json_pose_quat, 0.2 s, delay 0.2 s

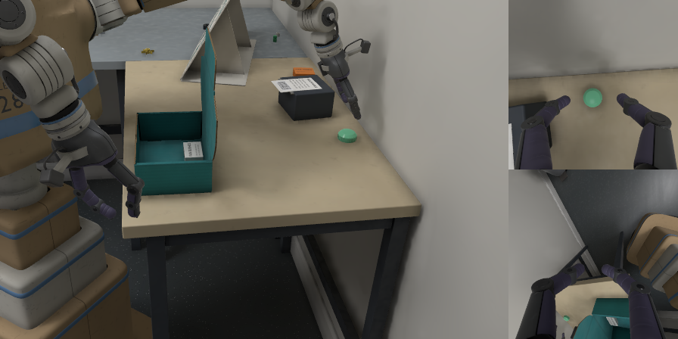R 453 -154 152, 26 24 -93, -94 -17 -30, 26, tips 0 -21 146, 0 21 147. L 562 526 92, 35 27 -90, 62 -78 0, 72, tips 0 45 146, 0 -44 147. Base. Camera 935 -653 636, -40 76 -52, 87 49 5
{"right": {"position": [0.453, -0.154, 0.152], "rotation": [0.179, -0.764, 0.619, -0.025], "gripper": 0.026, "thumb": [0.000, -0.021, 0.146], "index": [0.000, 0.021, 0.147]}, "left": {"position": [0.562, 0.526, 0.092], "rotation": [0.074, -0.920, -0.321, -0.215], "gripper": 0.072, "thumb": [0.000, 0.045, 0.146], "index": [0.000, -0.044, 0.147]}, "base": [0.000, 0.000, 0.000]}

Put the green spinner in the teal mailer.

{"right": {"index": [0.000, 0.021, 0.146]}, "left": {"position": [0.562, 0.526, 0.076], "gripper": 0.065, "thumb": [0.000, 0.040, 0.146], "index": [0.000, -0.039, 0.147]}, "base": [0.000, 0.000, -0.001]}
